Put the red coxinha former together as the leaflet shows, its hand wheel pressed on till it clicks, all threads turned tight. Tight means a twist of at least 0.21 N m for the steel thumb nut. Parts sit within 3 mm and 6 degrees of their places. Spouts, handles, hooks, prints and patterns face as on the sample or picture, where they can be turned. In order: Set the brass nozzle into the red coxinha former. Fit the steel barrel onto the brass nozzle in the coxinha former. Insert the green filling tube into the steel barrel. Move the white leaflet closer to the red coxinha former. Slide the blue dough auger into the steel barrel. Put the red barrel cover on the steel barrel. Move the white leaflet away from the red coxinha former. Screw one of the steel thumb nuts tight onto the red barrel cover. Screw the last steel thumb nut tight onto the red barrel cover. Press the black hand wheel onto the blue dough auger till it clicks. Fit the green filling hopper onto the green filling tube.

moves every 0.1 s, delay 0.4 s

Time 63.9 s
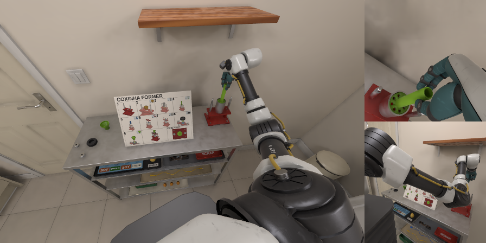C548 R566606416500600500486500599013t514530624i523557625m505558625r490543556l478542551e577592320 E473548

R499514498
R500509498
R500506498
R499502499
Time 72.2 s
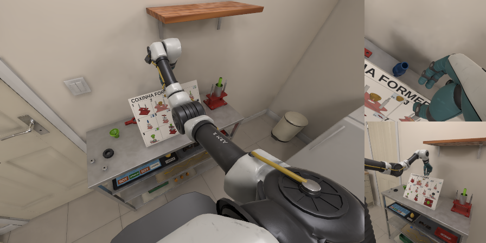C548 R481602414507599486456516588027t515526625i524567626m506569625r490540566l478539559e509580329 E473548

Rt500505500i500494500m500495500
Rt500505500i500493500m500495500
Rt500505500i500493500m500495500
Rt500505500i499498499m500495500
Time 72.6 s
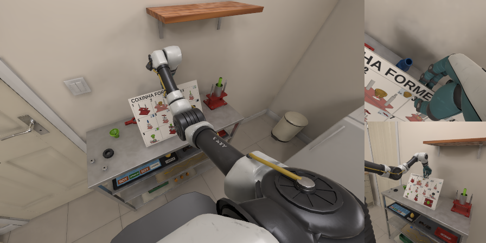C548 R482608413507599486456516588015t515532625i524561626m506563625r490540566l478539559e509584327 E473548

Rt500506500m500495500
Rt500501499m500494500
Rt501509497i499492498m500497498
Rt501515494i498487497m499494496r500500497l501500497
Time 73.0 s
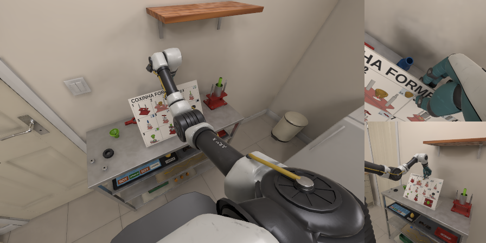C548 R482609413507599485457516589004t515537625i525554627m506557626r490540566l478539559e509584327 E473548

Rt502522491i497486496m499492494
Rr500500497
Rm499493496r500500497l501500498
Rl501500498
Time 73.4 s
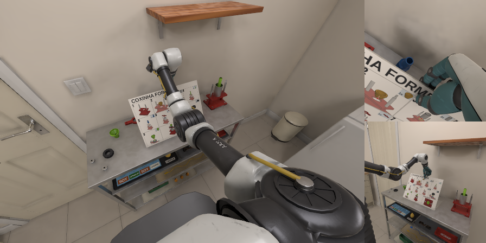C548 R482609413507599485456516589000t515538625i524553626m507554626r490540566l478539559e509584327 E473548

Rr500500497l500500498
R500498498r500500497l500500498
R502496494504499501500
R505493489507499503500r500501498l500501498
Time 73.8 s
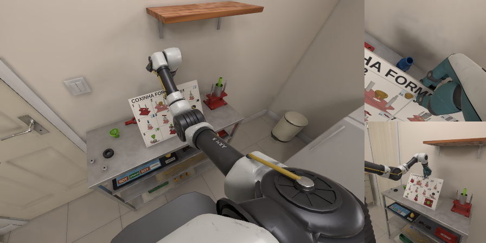C548 R482609413507599485457517589000t514539624i524553626m506553625r490540562l479539556e509584327 E473548

R509491481510499504500
R512489476510500505500
R513489473511500505500m500494497r500501499l500501499
R513490473510500505500
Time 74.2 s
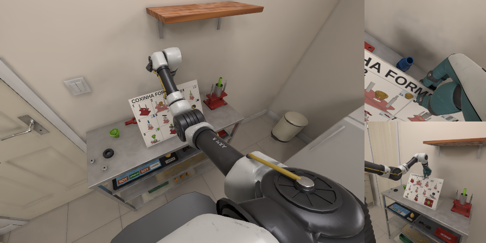C548 R482608412507599487456514589000t514539624i524553626m505553625r490540559l479539553e510588325 E473548

R511492476509499505500
R508493481507499504500r499501499l500501499
R505488488504501502500
R505482493502503501500
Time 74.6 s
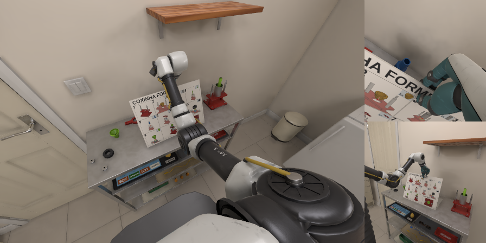C548 R486604404500600501456500590000t514539624i524553626m506553625r490541557l478541552e515601318 E473548

R510479495501505500500
R519481492501506500500
R529488489500507500500t504520492i498490496m500491496r500501499
R536493487500508500500
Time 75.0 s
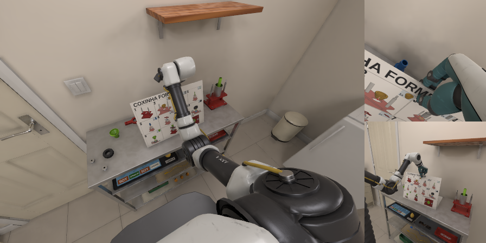C548 R489601399497600508457492590000t514539624i523551626m506553625r490542556l478542551e516605315 E473548

R539496486500509500500
R539497487500509500500
R539497490500509500500
R539498493500509500500
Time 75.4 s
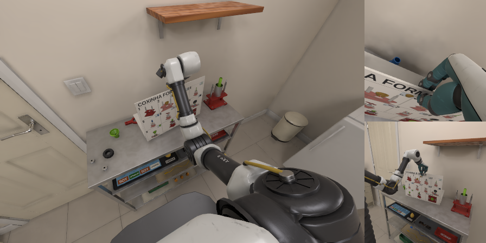C548 R498596396497600509464491593000t513539624i524550626m507554625r490542556l478542551e523607316 E473548

R539497498500510500500
R538497502500509500500t505521492i497491496m498491495
R536497508500509500500
R533497514500508499500
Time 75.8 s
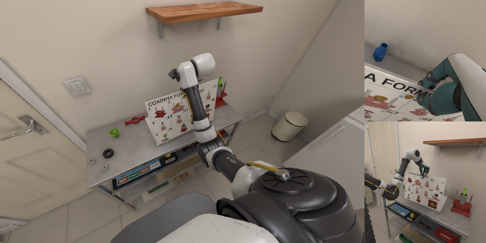C548 R513596392498600509476491597000t514539624i524550626m507554625r490543556l478542551e538610315 E473548

R531498519500509499500
R529498522501509500500
R526503520501509500500
R521508516501507500500
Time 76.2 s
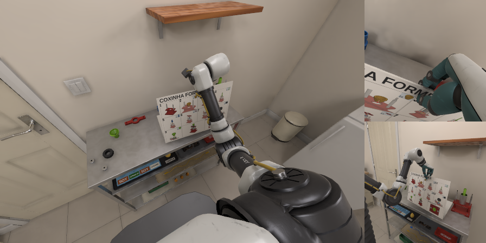C548 R528596394499600509488491599000t514539624i525550626m506554625r490543556l478542551e553608316 E473548

R512514509500505500500
R506516505500504500500
R501512506498503500500
R500508511495501500500
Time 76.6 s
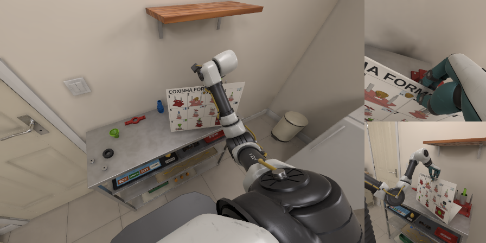C548 R539597402500600509499491600000t514540624i525551626m505554625r490543556l478542551e560604317 E473548

R500510519491500500500t505519492i496488495
R501513525489500500500
R502516528488500500500
R501517526488500500500
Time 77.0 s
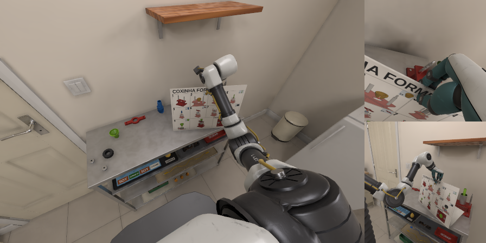C548 R541601406500600508504492600000t514540624i525551626m505554625r490543556l478542551e559604319 E473548

R500514521490500500500
R498507514493500500500
R499503506
R499501501499499500500
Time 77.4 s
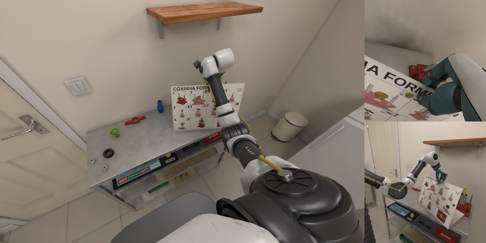C548 R542606415500600494504506600000t515540624i525552626m505554625r490543556l478542551e550596327 E473548

hold
hold
hold
R499500498t502510497i497493498m500495498
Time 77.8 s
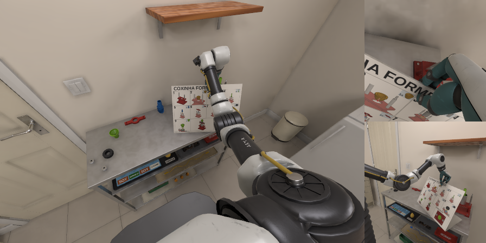C548 R542609420499599485504515599000t515540624i525552626m505554625r490543556l478542551e545590331 E473548

R498500498t500501500i500499500m500499500
Rt500498500i500502500m500502500
Rt500496500i500503500m500504500
Rt501491499i500511498m500511499r500499502l500499501
R500497499501501500500t501477499i500526497m500522500r500498506l501497503
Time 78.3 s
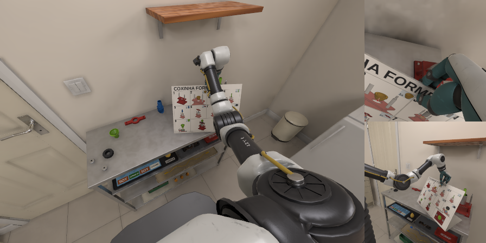C548 R542609420500599484504516599000t515539624i526553627m506554625r490543556l478542551e545590331 E473548

R500494499t501472498i499528497m500523500r500499504l500499504
R499491499t500482500i498520499r500499503l500499503
R499486500t500494500i498507500m501507500r500499505l501499505
R499482501i499500501
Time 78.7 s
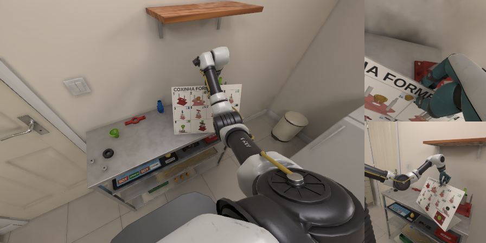C548 R542609420500599484504516599013t515532624i525559627m506561625r490542557l478541551e545590331 E473548

R500477500r500500504l501500504
R499474498r500500502l500500502
R498471496501502500500
R494471495501504500500
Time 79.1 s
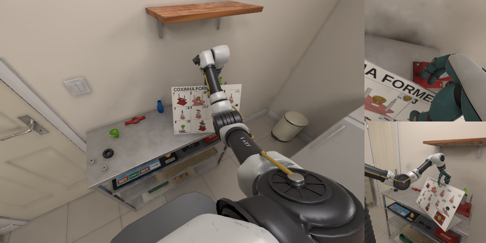C548 R542606421499599485505515599057t515510624i524583625m506581625r490540563l478539557e544588332 E473548

R489475491501505499500
R484481488501504499500
R478490484501505499500
R474498481501505500500
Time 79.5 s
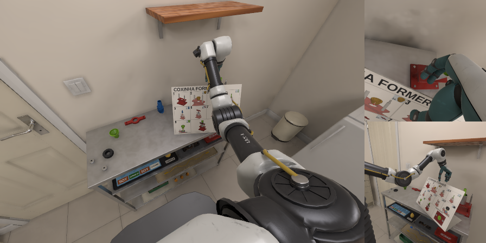C548 R541597421499599486506514599056t515511624i524582626m507581625r490540566l479539559e542584334 E473548

R466506475501507500500
R461512471502508499500
R456515468502509499500
R455515468501508499500
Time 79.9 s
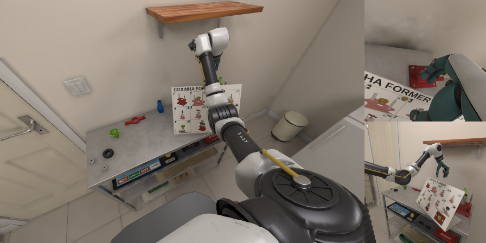C548 R535591416499599487513513598056t515511624i524582626m507581625r490540566l479539559e537586333 E473548

R455515468501509499500
R456516468501509499500
R459515470502508499500
R463512473501507499500
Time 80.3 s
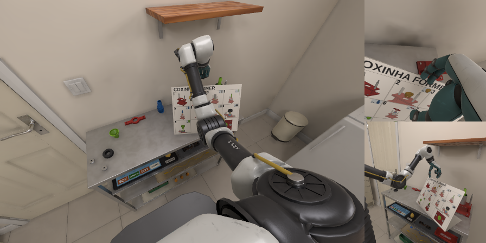C548 R520596406499599490523510597056t515511624i524582626m507581625r490540566l479539559e524596325 E473548

R472508479501506500500
R480506485500504500500
R489503492
hold
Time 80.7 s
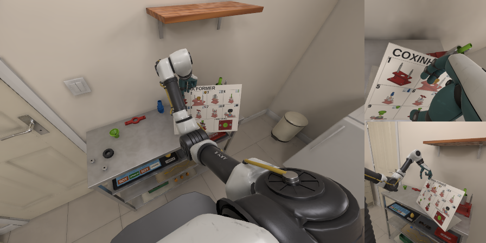C548 R504603395499600492534507594056t515511624i524582626m507581625r490540566l479539559e510603314 E473548

R499499498500500500500
hold
hold
B502500504
